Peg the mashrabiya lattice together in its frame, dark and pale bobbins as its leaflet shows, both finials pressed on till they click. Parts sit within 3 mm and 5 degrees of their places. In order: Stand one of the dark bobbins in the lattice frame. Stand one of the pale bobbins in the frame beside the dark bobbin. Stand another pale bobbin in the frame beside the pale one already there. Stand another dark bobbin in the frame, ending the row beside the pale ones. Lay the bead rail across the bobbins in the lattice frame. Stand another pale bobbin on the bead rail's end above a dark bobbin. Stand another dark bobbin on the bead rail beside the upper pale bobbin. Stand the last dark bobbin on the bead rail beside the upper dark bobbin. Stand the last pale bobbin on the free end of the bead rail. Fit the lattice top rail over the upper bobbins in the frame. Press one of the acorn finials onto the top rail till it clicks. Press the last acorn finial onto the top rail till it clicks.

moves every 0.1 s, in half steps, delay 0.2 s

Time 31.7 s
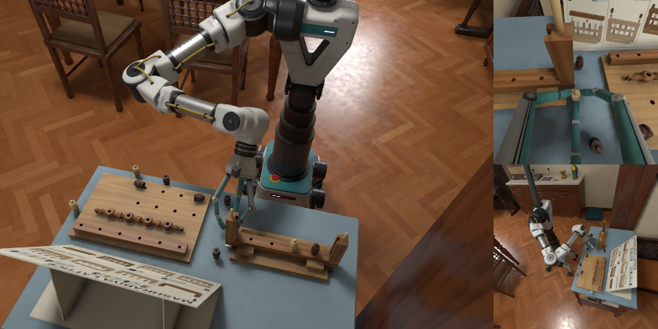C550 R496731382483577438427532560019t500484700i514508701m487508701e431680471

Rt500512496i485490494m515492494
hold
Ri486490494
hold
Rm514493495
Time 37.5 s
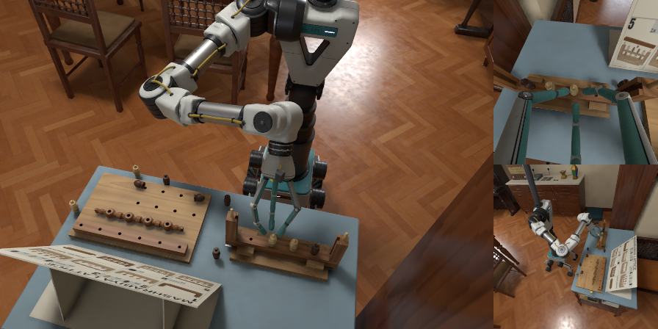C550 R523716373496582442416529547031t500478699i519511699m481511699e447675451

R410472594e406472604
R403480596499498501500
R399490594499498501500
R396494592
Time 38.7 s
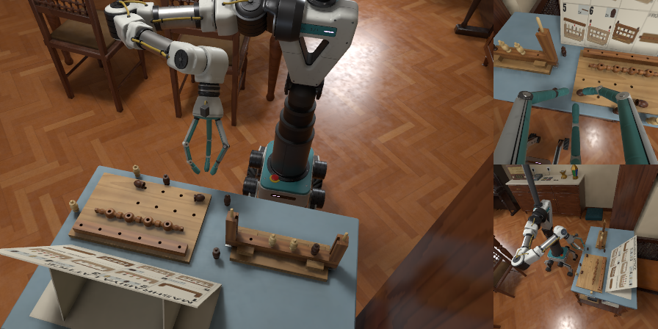C550 R476710416498579439415531543032t500478699i520512699m481511699e412657519

R395538552
R408546536497498500500
R430546519
R453542505
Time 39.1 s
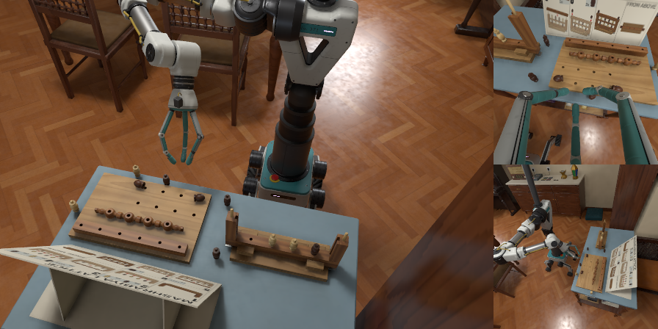C550 R456716427498578438414531541032t500478699i520512699m480511699e417640551

R476528499
R490516499
hold
R503500500
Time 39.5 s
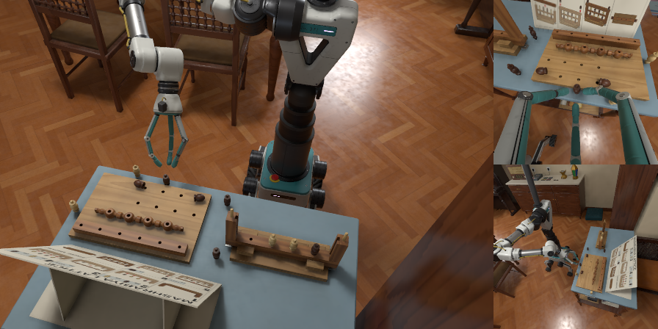C550 R448722428499578437414531541032t500478699i520512699m480511699e418638553

hold
R503498500
hold
hold
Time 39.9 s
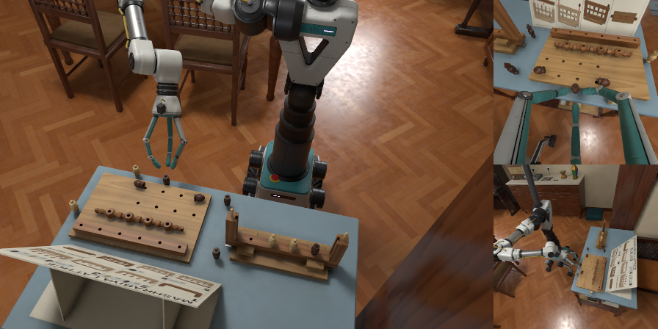C550 R447723428499578437414531541032t500478699i520512699m480511699e418638552

hold
R503506494
R504514487
R502526477
R502532472
R504532473
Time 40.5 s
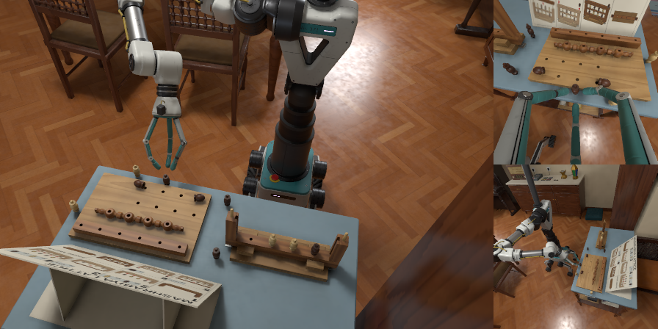C550 R447724427499578437414531541032t500478699i520512699m480511699e417639551

R504528476
R502520483
R503512489
R503506494
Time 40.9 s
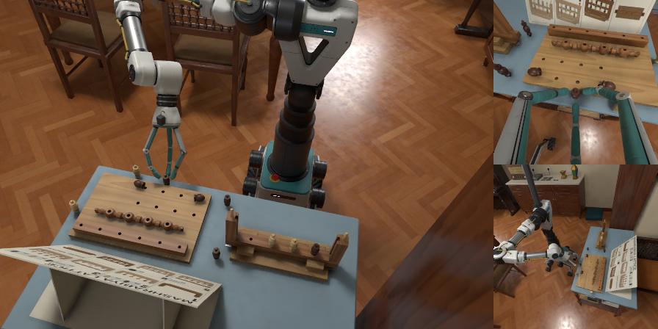C550 R447729422499578437414531541032t500478699i520512699m480511699e415643545

hold
hold
Rt500502500i498499500m502499500
Rt500505500i496498500m504498500
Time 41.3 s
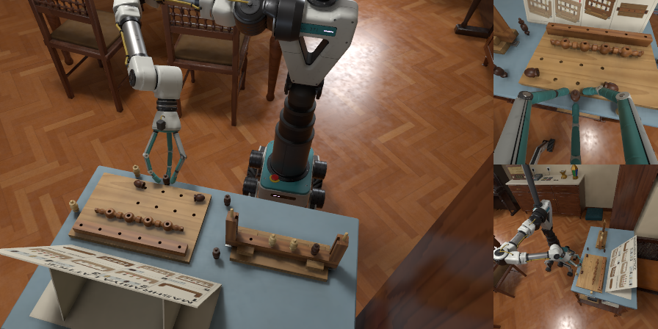C550 R447731421499578437414531541032t500478699i520512699m480511699e415645543

Rm504498500
Rt500505500i497498500m504498500
Rt500505500i497498500m504498500
Rt500505500i497498500m504498500
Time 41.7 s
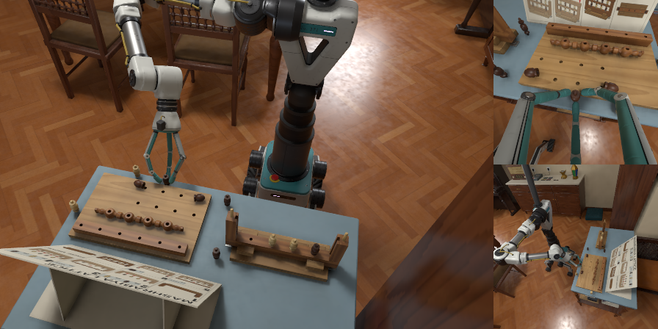C550 R447731421499578437414531541024t500482699i516510699m484509699e415645543

Rt500500501i501500500m504497500
Rt500503498i496497498m505497498
Rt500508497i490494496m509495496
Rt500510496i487493495m511495495
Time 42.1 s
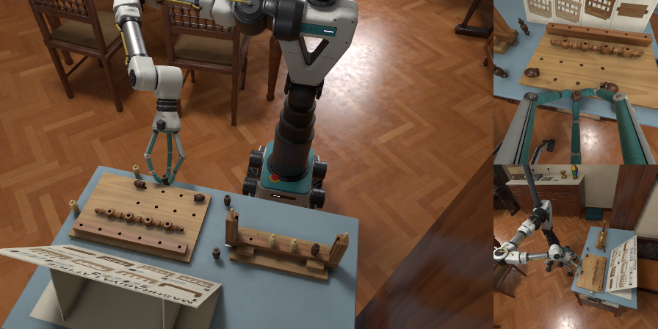C550 R447731421499578437414531541020t500485700i516509700m487507700e415645543

Rt500507498i490494497m508496497
hold
Ri491493497
hold
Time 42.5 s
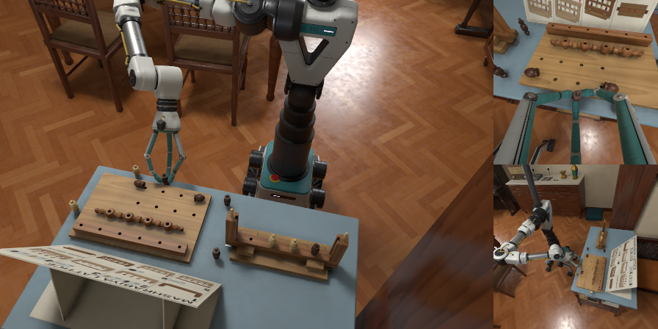C550 R447731421499578437414531541017t500487699i514509699m488507699e415645543

hold
hold
hold
hold
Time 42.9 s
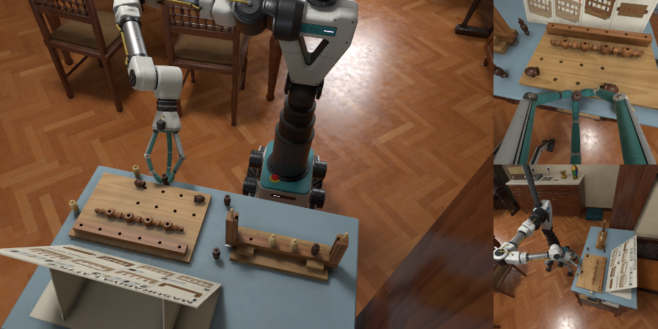C550 R447731421499578437414531541017t500487699i514509699m488507699e415645543

R503494503
R503490503i490492496m509496497
R504474504500502500500t500507498i489492496
R506458508500504500500
R510432515503508500500m509496497
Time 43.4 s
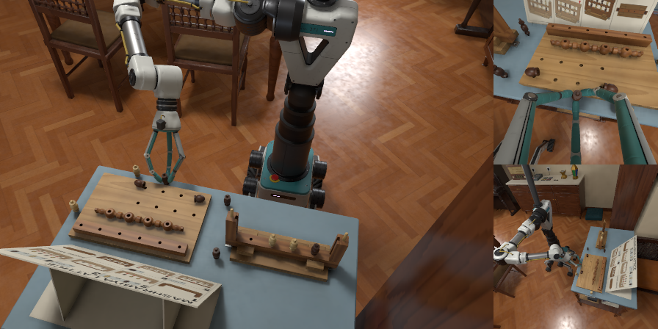C550 R447731421499578437414531541017t500486699i515509699m488507699e415644544

R519410524504512498500t500508498i488492496
R530390529507518498500m510496497
R542378531510524498500t500508497
R554374524511528497500i487492495m510495496
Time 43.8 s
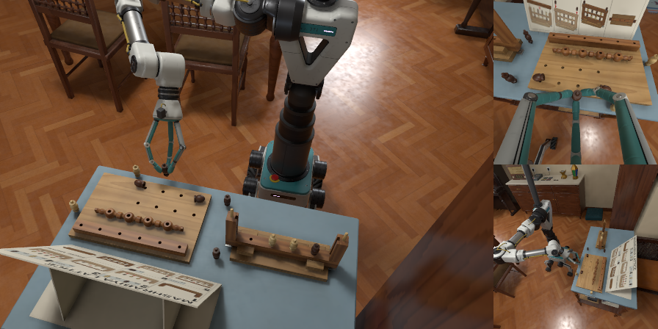C550 R448720423496579438417531545017t500487699i515509699m488507699e416642546

R565376515511530497500t500509497i486491495m511494496
R579382501510530498500
R589390488510530498500e484570300
R600402471508532500500e501552255
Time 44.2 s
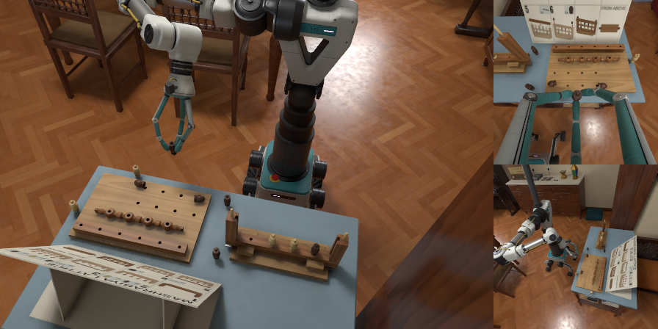C550 R458698427487583445426529561016t500487699i515509699m489507699e413647536

R608414456507532501500e530524233
R615428443507532504500e557482240
R619444431507532504500e580444267
R618462422506532506500e594414305
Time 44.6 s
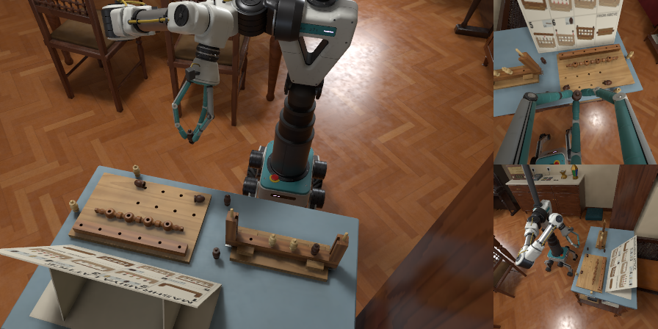C550 R471685423480585451437528573016t500487699i515509699m489507699e413654506

R615480414506532506500e599402340
R609498408503532506500e601402370
R601516403502532504500e606410391
R592534400500532506500e608418407
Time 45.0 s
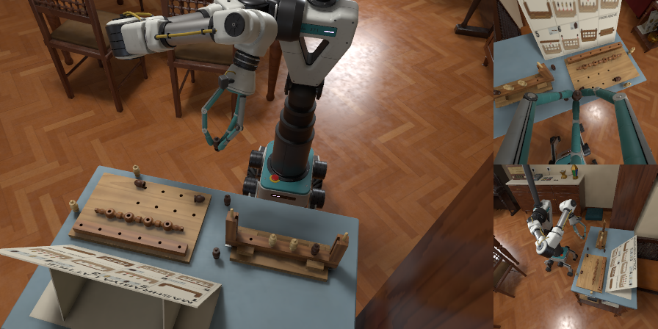C550 R489680410470586459451523584016t500487699i515509699m489507699e428643469

R582550399500530506500t501509497i485490494m511495496e610426419
R571566399499530507500
R560578402497530506500
R547592407497530506500e605478439
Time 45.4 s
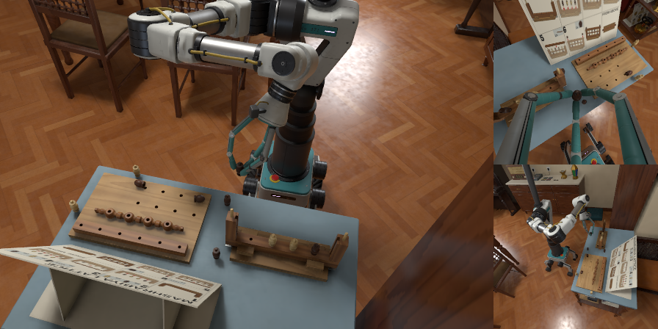C550 R503686394460586467466520592016t500487699i515509699m489507699e447628451

R537600411497530506500
R523598420496528507500
R515598432494524506500
R507586449496518504500
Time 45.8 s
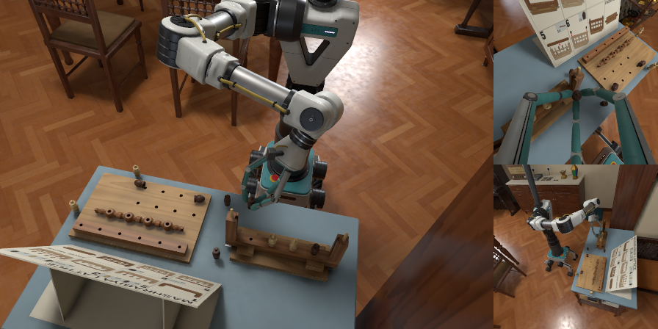C550 R510701379452584474482519596016t500487699i514508699m489507699e466625439

R505566466496514504500
R502540483
R503522494
R501508499
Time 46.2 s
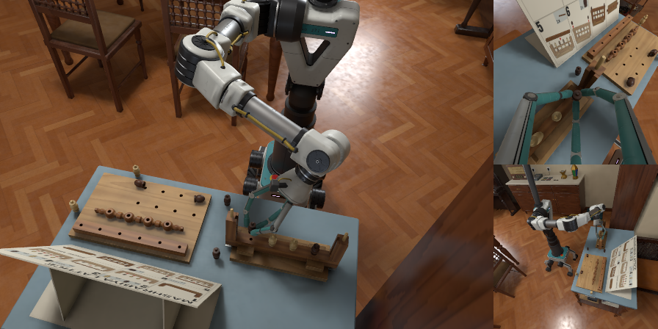C550 R511715370446582479493520598016t500487699i514508699m489507699e477633432

R501502501499500499500
Rt501509497i485491494m510495496
hold
hold
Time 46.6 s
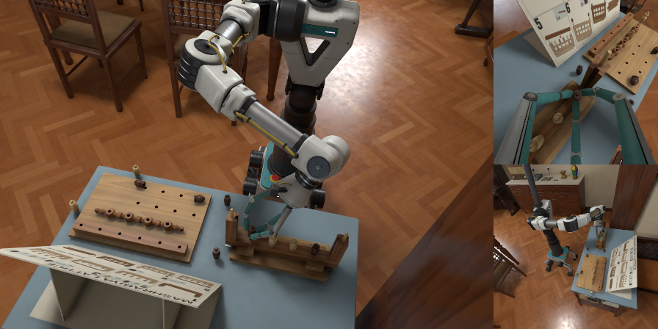C550 R511717370446582478493521597016t500487699i514508699m489507699e478634432

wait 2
R503500503
R501502501500500497500
R501508501
R501512501498500496500
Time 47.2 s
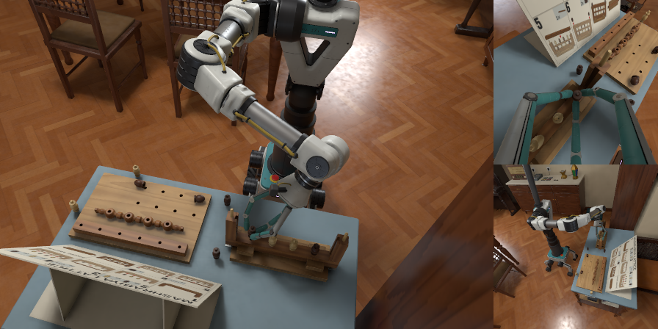C550 R511717370447582478493521597016t500487699i514509699m489507699e477634432

R501516501
R503518503500500497500
R503516503
R501512501
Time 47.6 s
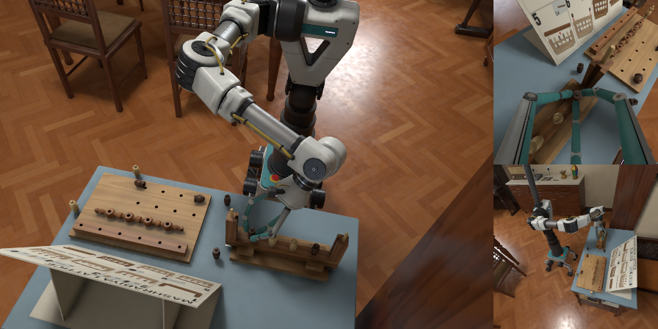C550 R511719370448583478494522597016t500487699i514509699m489507699e476635432

R501506501
hold
hold
Rt501507498i489493496m507497498
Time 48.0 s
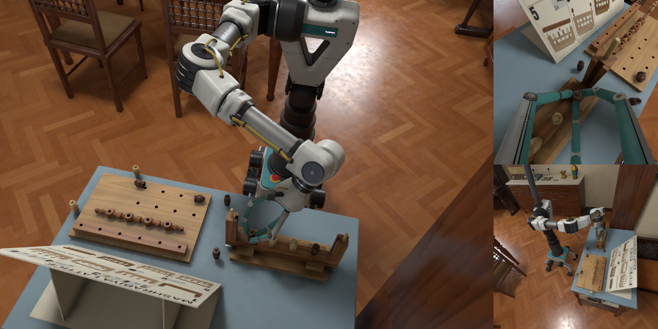C550 R511721370449583478494522597016t500487699i514509699m489507699e476637432

R504498501t500502499i496497499m502499499
Rt500499500i501500500m499500500
Rt500499500i501501500m499501500
R503496503t500498500i501501500m498501500
R503494503t500498500i501501500m498501500
R506490503t500497500i503501500m497502500
R510484507t500497500i502501500m497502500
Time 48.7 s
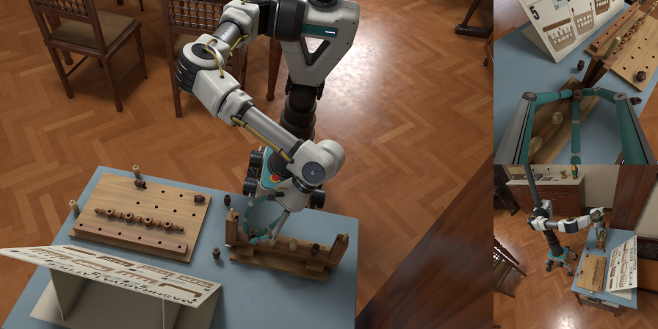C550 R511721370449583478494521597021t500484699i516510699m487508699e476637432

R515474517501498499500t500497500i501500500m497502500
R519462532504494498500t500496500i501501500m496502500
R515452553507488496500t500491500i506503500m492504500
R505448573513484493500t500492501m493504501
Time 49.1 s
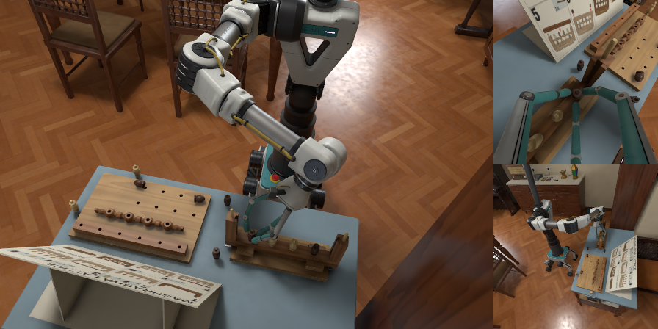C550 R513720371449583478494521597027t500481699i518511699m484510699e476636432

R480448591518480490500
R453452596520476488500
R424460591521472487500
R402468580521472487500e365490593
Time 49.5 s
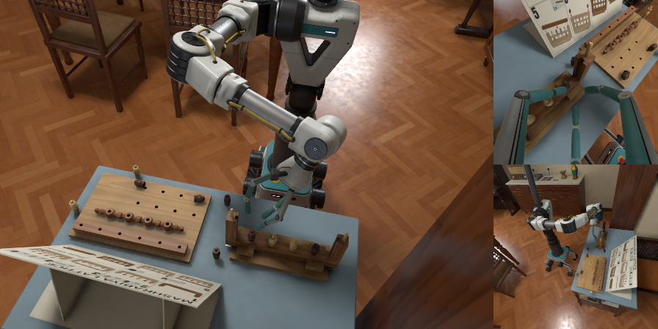C550 R514712381454586479486516598043t500472700i524514699m476514700e469631436

R383478565519470485500e367498605
R374484551519470485500e370512614
R368492537519470485500e380522618
R363498525517470485500
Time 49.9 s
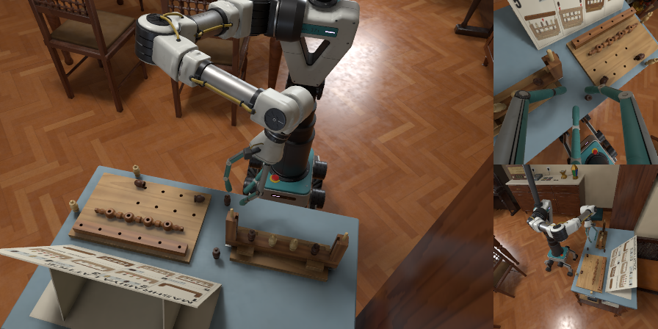C550 R497707395466592482469507595044t500472700i524514699m476514700e443629455

R363504513517470485500
R363510505514470486500
R363516491514468486500
R364522481512468484500
